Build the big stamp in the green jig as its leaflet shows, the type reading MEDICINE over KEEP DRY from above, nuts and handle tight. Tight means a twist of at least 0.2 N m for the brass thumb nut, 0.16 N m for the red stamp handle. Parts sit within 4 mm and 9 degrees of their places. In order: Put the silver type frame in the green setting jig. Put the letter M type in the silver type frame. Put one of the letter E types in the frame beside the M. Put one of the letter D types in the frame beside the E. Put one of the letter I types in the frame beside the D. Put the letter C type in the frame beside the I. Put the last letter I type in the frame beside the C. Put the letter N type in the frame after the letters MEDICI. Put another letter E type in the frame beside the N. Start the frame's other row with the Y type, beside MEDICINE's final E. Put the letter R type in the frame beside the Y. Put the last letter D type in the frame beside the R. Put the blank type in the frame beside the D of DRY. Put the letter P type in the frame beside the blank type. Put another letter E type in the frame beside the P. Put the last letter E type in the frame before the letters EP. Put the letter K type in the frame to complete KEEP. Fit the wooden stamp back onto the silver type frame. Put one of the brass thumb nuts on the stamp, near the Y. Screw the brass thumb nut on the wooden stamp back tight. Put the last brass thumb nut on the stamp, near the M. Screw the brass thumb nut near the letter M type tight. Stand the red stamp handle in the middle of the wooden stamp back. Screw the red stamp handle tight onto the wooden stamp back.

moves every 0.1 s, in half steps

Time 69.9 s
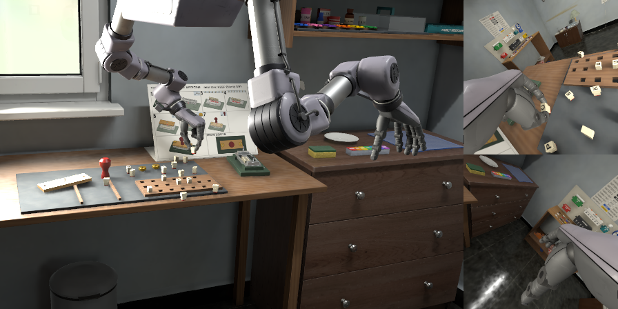C517 R601585557500600500579500562096t515488623i526605624m505606625r484606622l460602603e525555486 L478631707512599491405514529005t515468624i522441625m505455563r488458556l472460551e414548661

L615502537498432494500
L618504537500430493500
L617506536503430493500
L610508533503434493500
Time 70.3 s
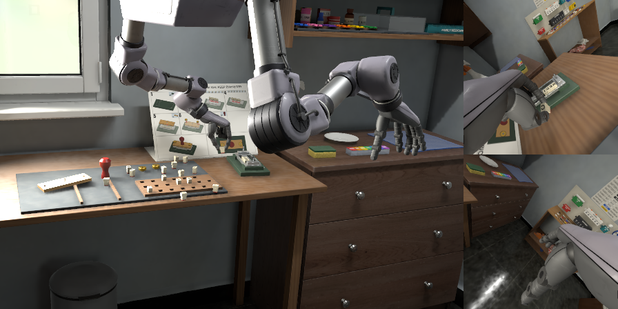C517 R601585557500600500579500562096t515488623i526605624m505606625r484606622l460602603e525555486 L500632715518598496403517484005t515468624i522441625m505455563r488458556l472460551e426556654

L602508531503440493500
L581506526504452495500
L555504514506468498500
L526504507504484499500
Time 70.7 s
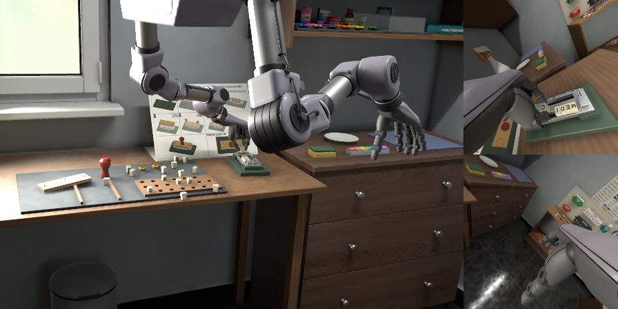C517 R601585557500600500579500562096t515488623i526605624m505606625r484606622l460602603e525555486 L519633721522597504416521450005t515468624i522441625m505455563r488458556l472460551e443561647

L508502502503494501500
hold
hold
hold
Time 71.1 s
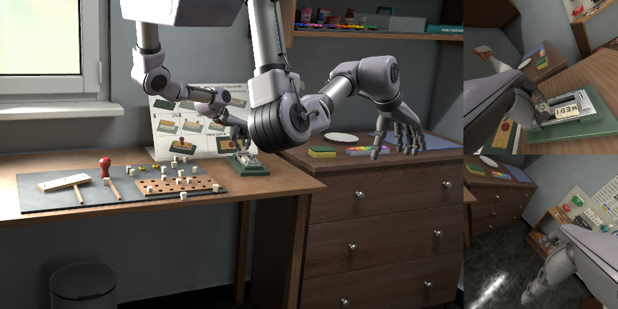C517 R601585557500600500579500562096t515488623i526605624m505606625r484606622l460602603e525555486 L519633721522597506417522449005t515468624i522441625m505455563r488458556l472460551e444561646

hold
L501512497
L499524496
L501524497
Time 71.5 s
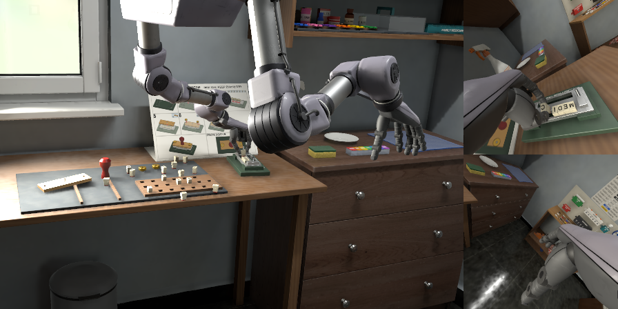C517 R601585557500600500579500562096t515488623i526605624m505606625r484606622l460602603e525555486 L519636721522597506417522449005t515468624i522441625m505455563r488458556l472460551e445561646

L499520498
L500512500
L498506501
L497504499501500504500
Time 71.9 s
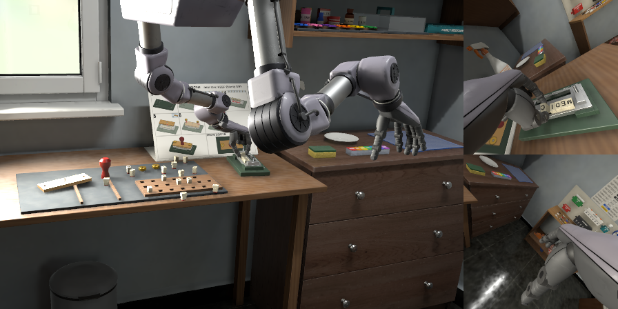C517 R601585557500600500579500562096t515488623i526605624m505606625r484606622l460602603e525555486 L519639721522597506417521449005t515469624i521441625m505455563r488458556l472460551e447561647

L496504498498500511500
L502506499494502520500
L508506502493502529500
L512506500493500526500
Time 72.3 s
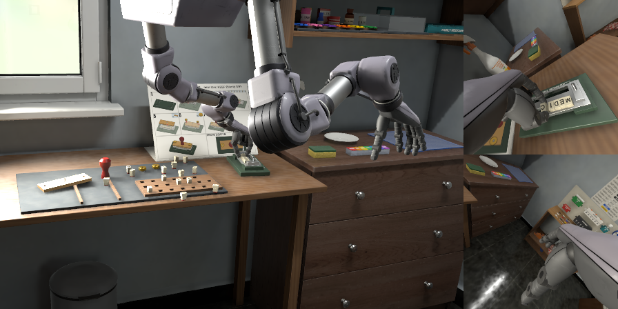C517 R601585557500600500579500562096t515488623i526605624m505606625r484606622l460602603e525555486 L519640720506600501414506449005t515468623i522441625m505455563r488458556l472460551e452561647

L509506496495498518500
L506504494
L502500496
L499500496501500502500
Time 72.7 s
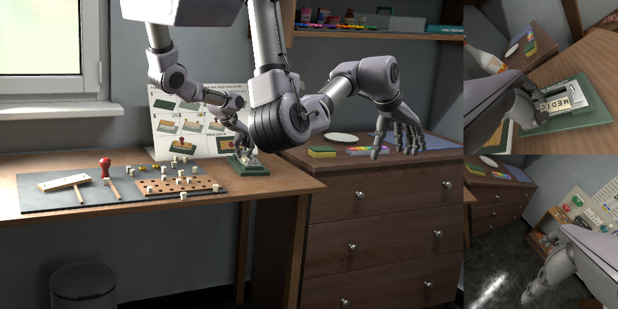C517 R601585557500600500579500562096t515488623i526605624m505606625r484606622l460602603e525555486 L520640720500600500414500448005t515468623i522441625m505455563r488458556l472460551e457560647

hold
hold
hold
Lt501495499i499505499
Lt500501500i500501500
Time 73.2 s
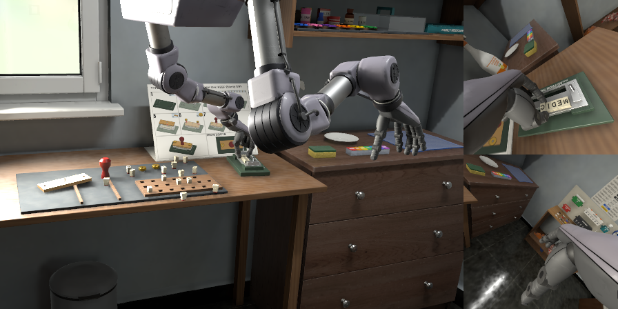C517 R601585557500600500579500562096t515488623i526605624m505606625r484606622l460602603e525555486 L520640719500600500414500448006t514468623i522440625m505455563r488458556l472460551e457560647

L501500497i500499500
hold
Lt500501500i500499500
Li500499500
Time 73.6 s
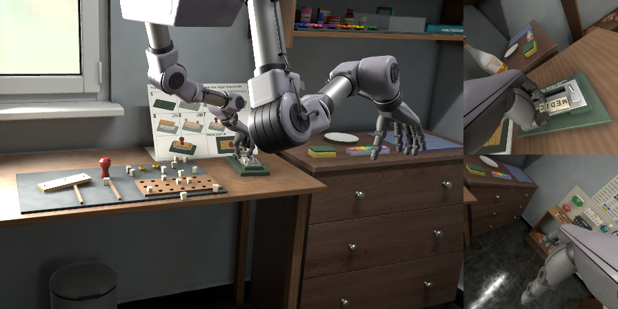C517 R601585557500600500579500562096t515488623i526605624m505606625r484606622l460602603e525555486 L520641719500600500414500448008t514470624i522439625m505455563r488458556l472460551e457560647

Lt500502500i500498500
hold
Li500498500m500501503r500501503l500501502
Lt501501500i500498500m500501507r500501505l500501504
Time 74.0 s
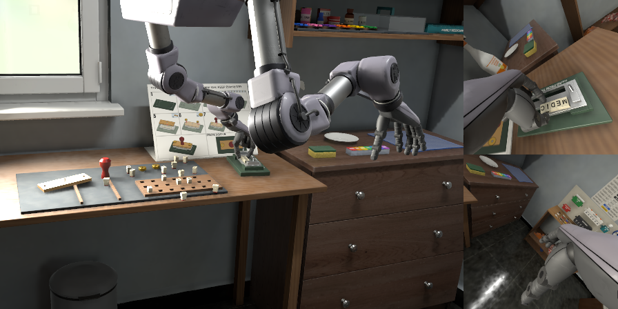C517 R601585557500600500579500562096t515488623i526605624m505606625r484606622l460602603e525555486 L520641719500600500414500448010t514472624i522436625m505456565r488459558l472461552e457560647

Lt501501501i500498500m500502507r500502507l500501504
L501498502t501501501i500498500m500500506r500501506l500501505
L500492500500502500500m500500504r500500504l500501504
L496480498m500499503r500500503l500501504
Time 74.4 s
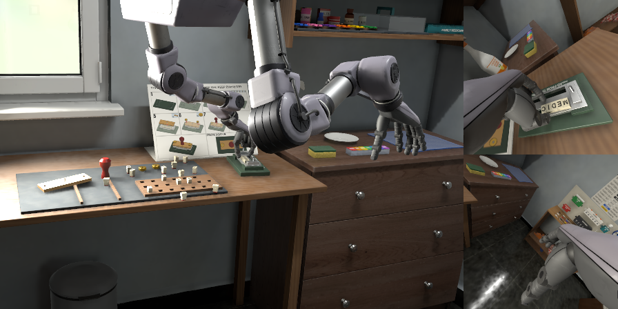C517 R601585557500600500579500562096t515488623i526605624m505606625r484606622l460602603e525555486 L520639719500600500414500449012t515473625i522434625m505457573r489460565l473462558e456560647

L475474490500512500500m500500502
L444474477500528500500
L417480464500542500500
L401486455499550498500
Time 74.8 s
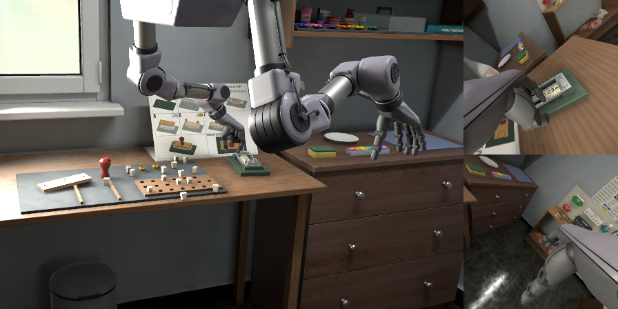C517 R601585557500600500579500562096t515488623i526605624m505606625r484606622l460602603e525555486 L507634713500600501405500470012t515473625i522434625m505457574r489460566l473463560e441562645

L394492452497554499500
L394496452497554499500
L393500450497556499500
L394504452497554499500
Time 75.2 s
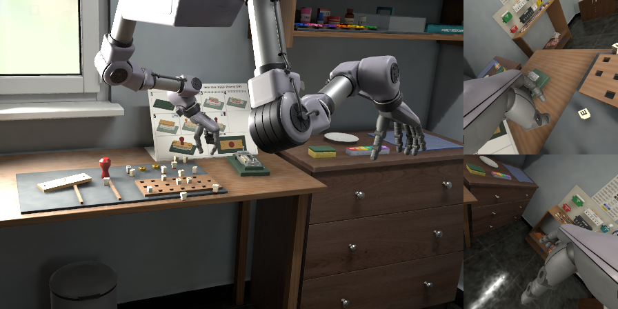C517 R601585557500600500579500562096t515488623i526605624m505606625r484606622l460602603e525555486 L484633702500600501401500510012t515473625i522434625m505457574r489460566l473463560e416556648

L395506454497554499500
L394510452497554499500
L398514454498552501500
L401516455500550500500
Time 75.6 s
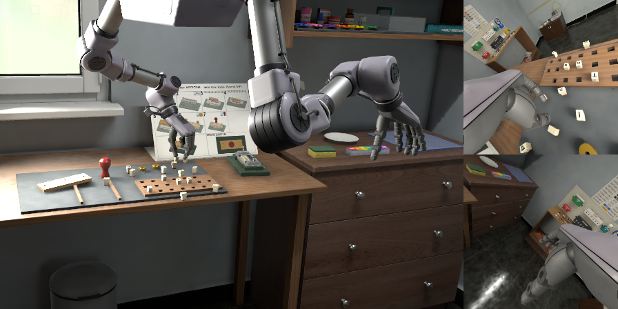C517 R601585557500600500579500562096t515488623i526605624m505606625r484606622l460602603e525555486 L462636692500600501412499548012t515473625i522434625m505457574r489460566l473463560e401547651

L418516463499542498500
L439514473497530499500
L465508487498518501500
L487502494
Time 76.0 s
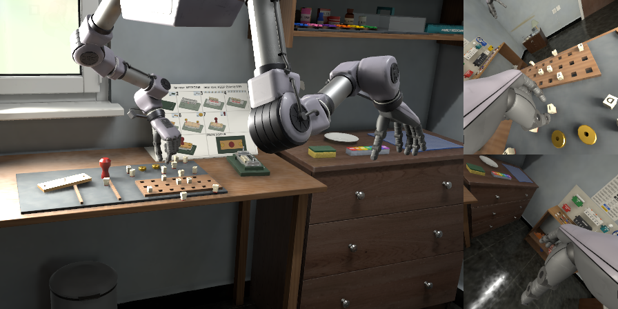C517 R601585557500600500579500562096t515488623i526605624m505606625r484606622l460602603e525555486 L451638687500600500423500564012t515473625i522434625m505457574r489460566l473463560e396543651

hold
hold
hold
L504512495500502500500
L506524491500504500500
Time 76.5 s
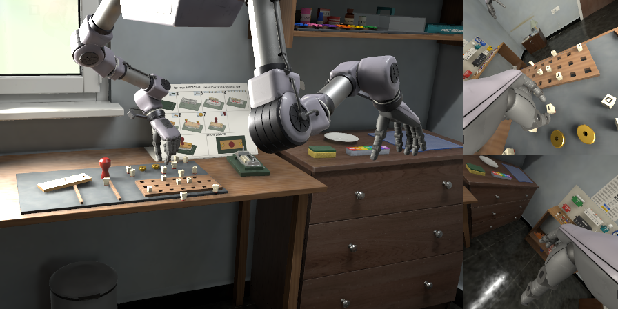C517 R601585557500600500579500562096t515488623i526605624m505606625r484606622l460602603e525555486 L451639686500600500424500565012t515473625i522434625m505457574r489460566l473463560e397544651

L506530491
L503528498
L500518500
hold
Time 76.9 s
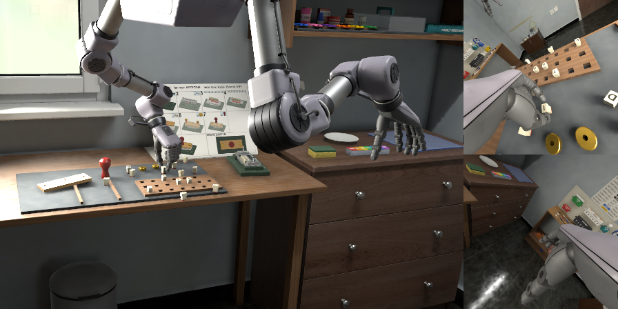C517 R601585557500600500579500562096t515488623i526605624m505606625r484606622l460602603e525555486 L452644685500600500424500565012t515473625i522434625m505457574r489460566l473463560e402548649

hold
hold
Lt500496500i500503500
Lt500494500i500504500
Li500504500
